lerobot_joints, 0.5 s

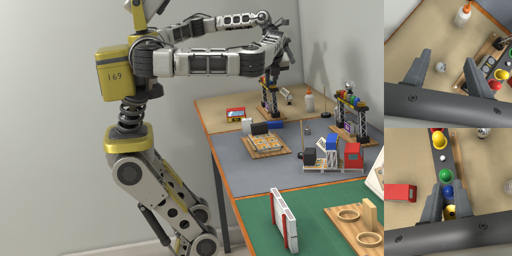R joints 82 14 -82 80 -83 62 -28, 481 96 137, 0 58 -82, 100 0 0, 17. L joints 96 49 -96 73 -62 63 -46, 583 230 176, 26 -51 -82, -89 -45 0, 50. Torso joints 378. Base. Camera 73 -1685 542, 5 96 -29, 99 -9 -14
{"right_j1.pos": 81.8, "right_j2.pos": 14.2, "right_j3.pos": -82.4, "right_j4.pos": 79.7, "right_j5.pos": -82.6, "right_j6.pos": 62.4, "right_j7.pos": -28.5, "right_grip.pos": 15, "left_j1.pos": 95.6, "left_j2.pos": 49.3, "left_j3.pos": -95.8, "left_j4.pos": 73.3, "left_j5.pos": -61.9, "left_j6.pos": 63.4, "left_j7.pos": -45.5, "left_grip.pos": 45, "t1.pos": 377.6, "forward.pos": 0.0, "left.pos": 0.0, "turn_left.pos": 0.0}

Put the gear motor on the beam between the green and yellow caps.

{"right_j1.pos": 82.2, "right_j2.pos": 14.3, "right_j3.pos": -82.4, "right_j4.pos": 79.8, "right_j5.pos": -82.5, "right_j6.pos": 62.9, "right_j7.pos": -28.4, "right_grip.pos": 26, "left_j1.pos": 95.6, "left_j2.pos": 49.3, "left_j3.pos": -95.8, "left_j4.pos": 73.3, "left_j5.pos": -61.9, "left_j6.pos": 63.5, "left_j7.pos": -45.5, "left_grip.pos": 45, "t1.pos": 377.6, "forward.pos": 0.0, "left.pos": 0.0, "turn_left.pos": 0.0}
